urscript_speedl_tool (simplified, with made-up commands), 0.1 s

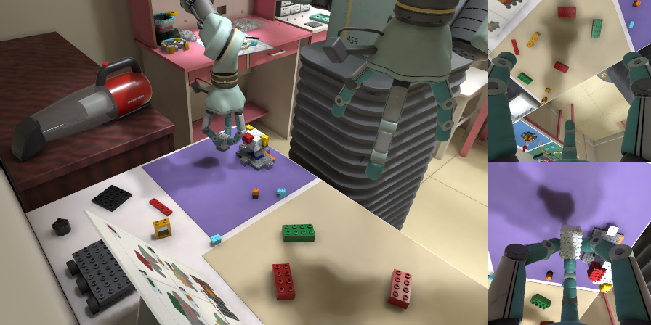R -34 496 738, 1 100 -1, 91 0 41, 21, tips 0 -20 146, 18 11 146, -11 7 143. L 194 256 401, 0 100 0, -57 0 82, 142, tips 0 82 147, 71 -41 147, -71 -41 147. Base. Camera 577, 1 61 79, 100 -2 0

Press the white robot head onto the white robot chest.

right: speedl(in_tool([0.033, 0.016, -0.062, 0.08, -0.07, -1.45]), a=5)
right: rq_move(246)
right: set_thumb([0.000, 0.017, -0.010])
right: set_index([-0.003, -0.021, -0.011])
right: set_middle([0.000, 0.000, 0.000])
left: speedl(in_tool([0.000, 0.000, 0.000, 0.00, 0.00, 0.00]), a=5)
left: rq_move(0)
left: set_thumb([0.000, 0.000, 0.000])
left: set_index([0.000, 0.000, 0.000])
left: set_middle([0.000, 0.000, 0.000])
set_base([0.000, 0.000, 0.00])
